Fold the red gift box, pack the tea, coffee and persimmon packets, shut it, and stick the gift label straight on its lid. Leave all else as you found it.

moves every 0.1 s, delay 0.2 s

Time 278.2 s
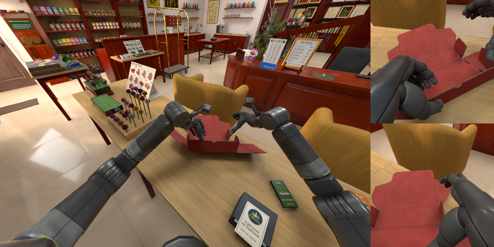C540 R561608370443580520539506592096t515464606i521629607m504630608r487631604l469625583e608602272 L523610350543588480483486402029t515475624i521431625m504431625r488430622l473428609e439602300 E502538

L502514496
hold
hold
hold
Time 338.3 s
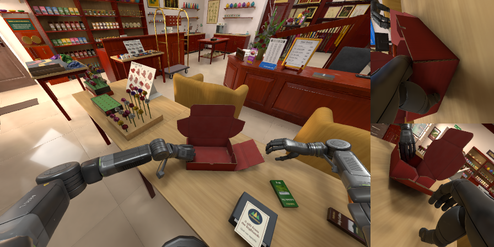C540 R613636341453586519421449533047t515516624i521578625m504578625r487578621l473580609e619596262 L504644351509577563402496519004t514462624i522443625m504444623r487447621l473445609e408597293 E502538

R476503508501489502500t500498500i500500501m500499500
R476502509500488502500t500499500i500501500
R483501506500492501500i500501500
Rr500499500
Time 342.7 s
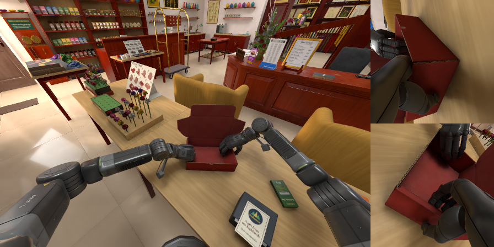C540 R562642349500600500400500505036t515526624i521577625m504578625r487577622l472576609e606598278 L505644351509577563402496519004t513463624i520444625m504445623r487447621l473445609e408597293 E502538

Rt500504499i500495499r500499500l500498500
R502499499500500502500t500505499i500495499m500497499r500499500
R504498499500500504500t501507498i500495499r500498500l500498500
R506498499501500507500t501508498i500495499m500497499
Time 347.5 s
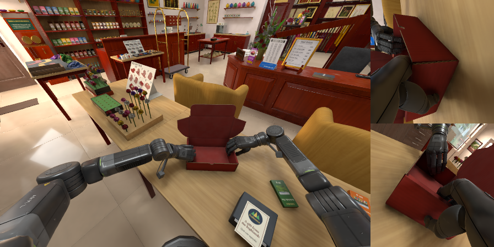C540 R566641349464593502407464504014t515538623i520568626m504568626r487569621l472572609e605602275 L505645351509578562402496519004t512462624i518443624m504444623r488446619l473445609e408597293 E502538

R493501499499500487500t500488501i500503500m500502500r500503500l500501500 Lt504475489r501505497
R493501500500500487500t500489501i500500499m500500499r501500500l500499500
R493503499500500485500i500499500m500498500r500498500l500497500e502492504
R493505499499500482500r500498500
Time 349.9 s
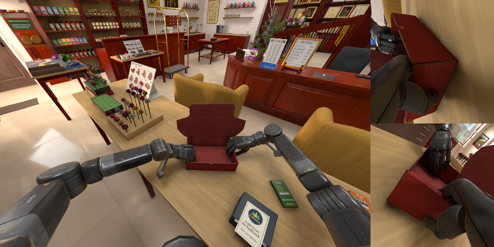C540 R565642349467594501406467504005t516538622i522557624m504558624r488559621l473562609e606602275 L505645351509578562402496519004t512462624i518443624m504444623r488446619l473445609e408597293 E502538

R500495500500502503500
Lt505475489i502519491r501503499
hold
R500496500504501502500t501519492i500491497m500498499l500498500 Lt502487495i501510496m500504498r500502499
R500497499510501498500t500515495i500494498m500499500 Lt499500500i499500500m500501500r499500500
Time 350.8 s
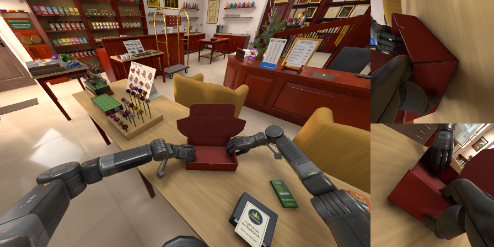C540 R565642349470595511405470500006t516538623i521558625m504559624r488559622l472562610e608603271 L505645351509578562402496519007t512464624i518441625m504443624r487445620l473445609e408597293 E502538

R497502496518500492500t498506499i500494498 Lt501506500i501495500m500494501r500494501l500493500
R497503496517500491500t498505499 Lt502505500i501493500m500494501r500493501l500493500
R498503496517500491500 L499492499t503504500i503494500m500496501r500494501l500493500
R498502496517500491500t498506498 L499479499i503499501r500497501
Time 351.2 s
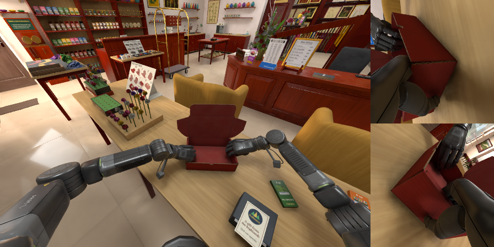C540 R565643349481593533402482495006t516538623i521558625m504559624r488559622l472560609e613604263 L504645351509578562402496519014t512467624i517438625m504439624r487441620l473440609e408597293 E502538

R498502496517500491500t499507498r500499500l500501500 L499467500i502502500
R497503496517499490500t499507498i499495499 L499462500r500499501l499499500
R498502497514499492500m500498499 L500462499
Rr500499500 L500462499
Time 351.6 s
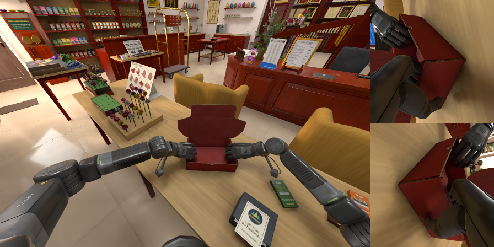C540 R565644348492584553400496492006t515537624i521558625m504558624r488558621l473558609e617605255 L504639351509578562402496519021t515471624i521434626m504435625r487435621l473433609e407594294 E502538

R499499499 L499471499
L499484500
hold
hold
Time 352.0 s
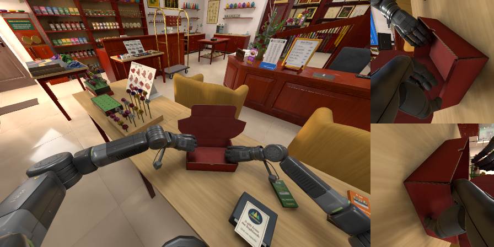C540 R565644348498578563400504491006t515537624i521558625m504557624r488557621l472559609e618605252 L504625351509578562402496519021t515471624i521435625m504435625r487435622l472433609e406589296 E502538

hold
L505496499496494497500t500504500i500496500m500496500r500496500l500496500
L512492500491488495500t500505500i500495500m500495500r500495500l500495500
R499499499 L516490500488484493500
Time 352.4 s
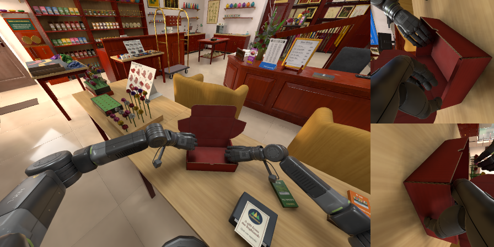C540 R565644348498578563400504491006t515537624i521558625m504557624r488556621l472559609e618605252 L504624351509578562402496519021t515471624i521435625m504435625r487435622l472433609e406588297 E502538

L516490500488484493500e517502508
Ri500494498m501498499r500499500 L515491500488484493500
L515490501488484493500
L515491500488484493500
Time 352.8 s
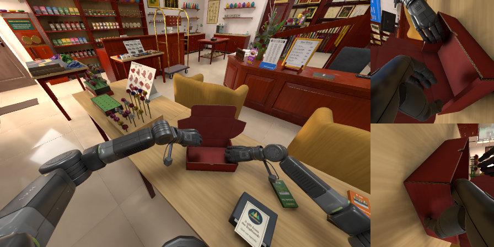C540 R565645348498578563400504491006t515537624i521558625m504557624r488556621l472559609e618605252 L510621351504586550400506498031t515476624i521430625m504430625r487430622l472428609e411590299 E502538

L515491500489484493500
L514490500489484493500
L514491500488484493500
L514491500488484493500
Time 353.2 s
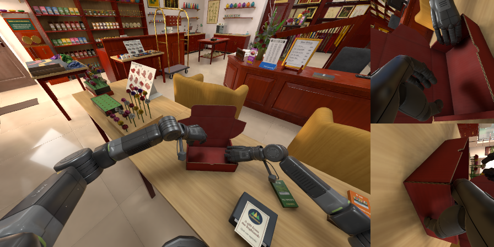C540 R565645348498578563400504491005t515537624i521558625m505557624r488555621l472559609e618605252 L516618351503593536404513475031t515476624i521430625m504430625r487430622l472428609e419591301 E502538

L515491500489484493500
L516491501489484493500
L518492501489486493500
L524497502492491492500
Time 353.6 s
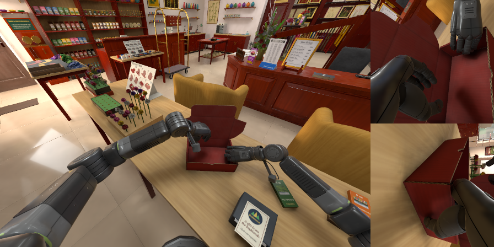C540 R565645348498578563400504491005t515537624i521558625m505557624r488555621l472559609e618605252 L522615350506598521414516452031t515476624i521430625m504430625r487430622l472428609e426593303 E502538

L531502502496496490500
L534507501500501490500
L533509502503504491500
L531510502504506492500
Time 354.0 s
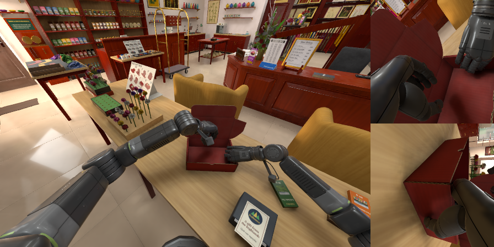C540 R565645348498578563400504491005t515537624i521558625m505557624r488555621l472559609e618605252 L533615351515598512421520441031t515476624i521430625m504430625r487430622l472428609e435594304 E502538

L530510502505507493500
L530510502505508493500
L530510502506508492500
L530511502505508492500
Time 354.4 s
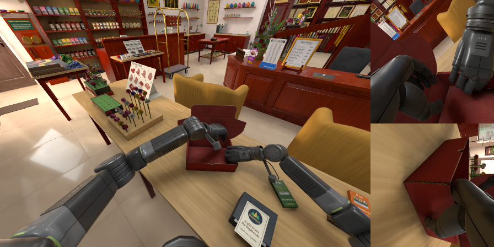C540 R565645348498578563400504491005t515537624i521558625m505557624r488555621l472559609e618605252 L546619352526595515419530449031t515476624i521430625m504430625r487430622l472428609e443598302 E502538

L527510502505507493500
Rt501508498m500497499r500499500 L518505501e512499500
L507502500502501498500
hold
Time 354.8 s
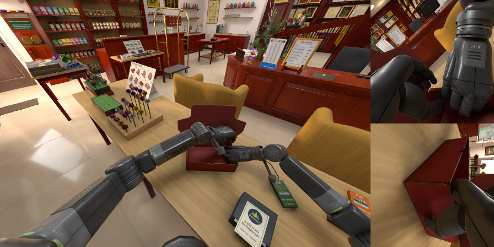C540 R564645348498578563400504491005t515537624i521558625m505557624r488555621l472559609e618605252 L559624353537591518418541460031t515476624i521430625m504430625r487430622l472428609e451600301 E502538

L499499499500500499500
Lt502499501
hold
Lt502498501
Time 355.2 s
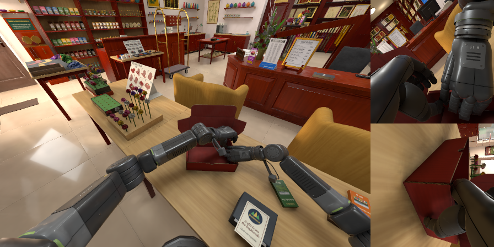C540 R565644348498578563400504491005t515537624i521558625m505556624r488555621l473559609e618605252 L559624353538591518418542460032t514477624i521430625m504430625r487430622l472428609e452600301 E502538

L500503500
L502509501t502498500
L503514501500499500500
L503514501t503498499
Rr500499500l498502501 L502511501
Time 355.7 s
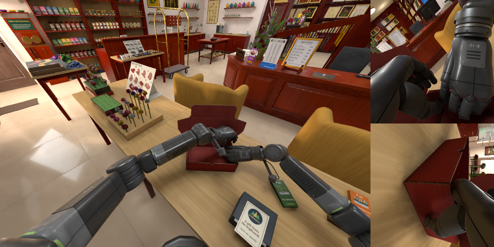C540 R565644348497578563400504491005t515537624i521558625m505556624r488555622l473559608e618605252 L560625354538591518418542460032t514477625i521430625m504430625r487430622l472428609e452600301 E502538

L501509500t503497499
L500506499
Ri500495499r500499499l499500500 L500506499
L500506499
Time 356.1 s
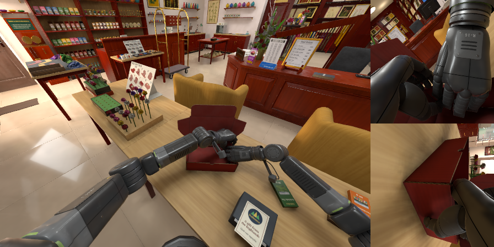C540 R565644348497578563400504491005t515537624i521558625m505556624r488554622l472559609e618605252 L561630355537591518419542460032t515477624i521430625m504430625r487430622l472428609e454602300 E502538

L500506498
L499508498
Rt502509497l501500500 L499509498m500500501e500499500
L500510498t503500501m500500502e500498501
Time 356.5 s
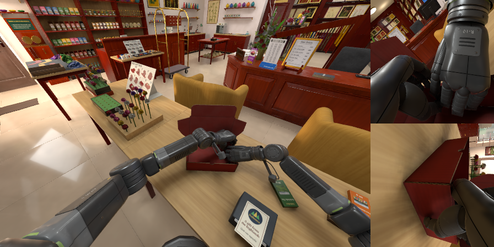C540 R565644348498578563400504491005t515537624i521558626m505556624r488554621l472558609e618605252 L561631355538591519419542460030t515475624i521430625m504430624r487430622l472428609e454602299 E502538

Le501499500
L499510499t503501501
hold
hold
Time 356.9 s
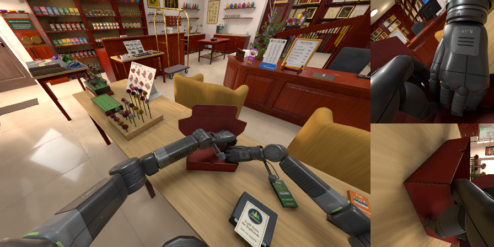C540 R565645348498578563400504491005t515536624i521558625m505556624r488553621l472558609e618605252 L561632355539590520419544460030t514475624i521430625m504430624r487430622l472428609e454601300 E502538

Rt502513496i500493498m500497499 Lm500500502
Rt503523491i499488495m500495497 Lt503501500
Rt504530486i499484493m500493496r500499500l500499500
Rm500493496r500498499 L499508499t504502501m500500503
Rt504530485i499484493m500492496 L499496498
Rt504530486 L495483497498500502500
Rl500499500 L482475493497502505500
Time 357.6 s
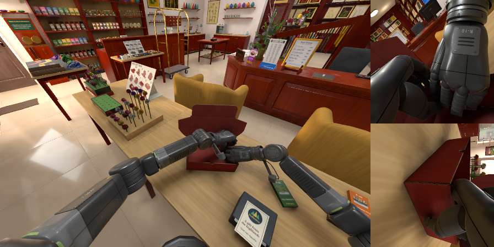C540 R565645348498578563400504491003t515538624i521557625m504555623r488553621l472557609e618605252 L561631355539590520419544460031t515476624i521430625m504430625r487430622l472428609e454601300 E502538

Ri499483493 L465472487496505509500t503500500m500500499
L451479483495507512500t500499499m500500498
L445484481494509514500t498499499
L444488480493509515500t497499499e460478507
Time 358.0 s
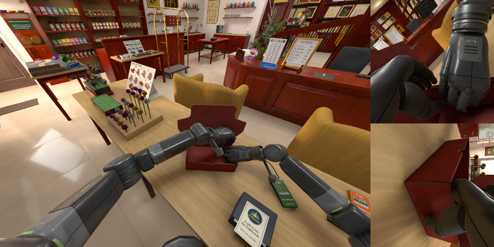C540 R564645348497578563400504491003t515538624i520557625m504556623r488554621l472556609e618605252 L554624352533593516416537461033t518477625i521430625m504430627r487430622l472428609e447598302 E502538

L447489480494509514500e464478505
L465493486496506509500
L484496494
hold
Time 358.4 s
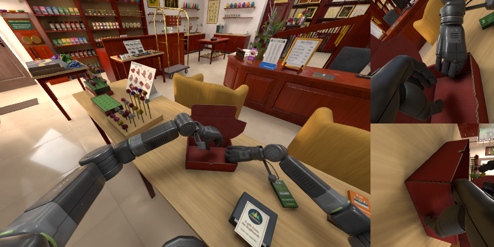C540 R565645348498578563400504491003t515538624i520558625m504556624r488554621l472556609e618605252 L533620345517598506406518469031t515476624i521430625m504430625r487430622l472428609e432590305 E502538

L499499500499500501500
hold
hold
R499498499501500500500e505494501
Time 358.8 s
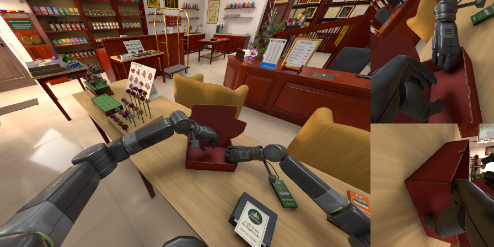C540 R565645348498578563400504491003t515538624i520558625m504556624r488554621l472556609e618605252 L530619343514599504405514471031t515476624i521430625m504430625r487430622l472428609e430589305 E502538

Re511484504
Rt503528487l501499500e514476506
Re513474507
R499499499e511475508
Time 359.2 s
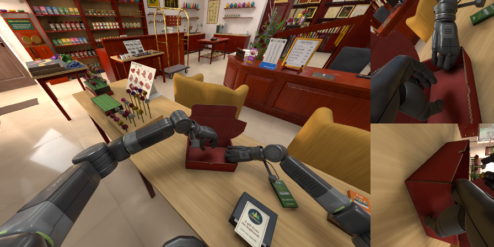C540 R565644348498578563400504491003t515538624i520558625m504556624r488554621l472556609e620602252 L530619343513599504405514471031t515476624i521430625m504430625r487430622l472428609e430589305 E502538

Re510476508
Re508478508
Re507478508
Re506479508
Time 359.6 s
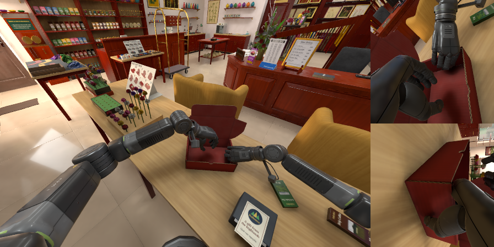C540 R564645348498578563400504491003t515538624i520558625m504556624r488554621l473555609e625593255 L530619343513599504405514471031t515476624i521430625m504430625r487430622l472428609e430589305 E502538

Re505480507
Re503481508
Re502481509
Re502484507
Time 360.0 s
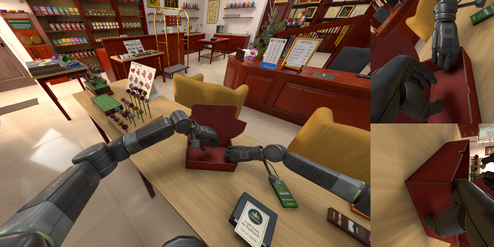C540 R565644348498578563400504491003t515538624i520558625m504556624r488554621l473555609e627584258 L530619343513599504405514471031t515476624i521430625m504430625r487430622l472428609e430589305 E502538

hold
hold
hold
Rt501517493i500489496m501495497r500498499 L501515507500507503500
